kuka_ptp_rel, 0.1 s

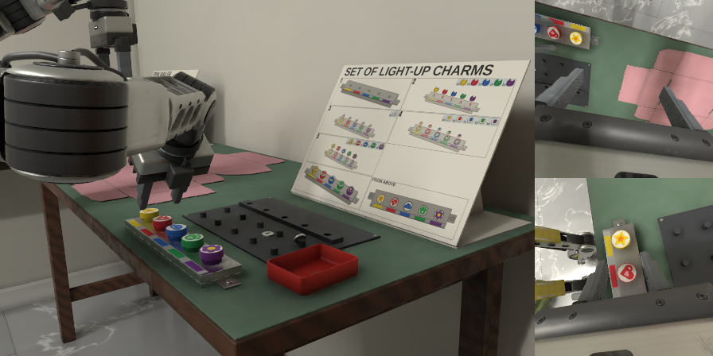R joints 76 62 -81 114 -69 59 -46, 400 -128 849, 0 64 -77, 100 0 0, 47. L joints 119 24 -92 94 -63 97 -109, 403 61 1021, 0 0 -100, 0 100 0, 110. Torso joints 296. Base. Camera 123 -877 1051, 53 82 -22, 84 -55 -3

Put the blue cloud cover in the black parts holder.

R: PTP_REL {A1 -0.95, A2 2.47, A3 0.68, A4 -1.21, A5 1.80, A6 1.36, A7 -3.89}
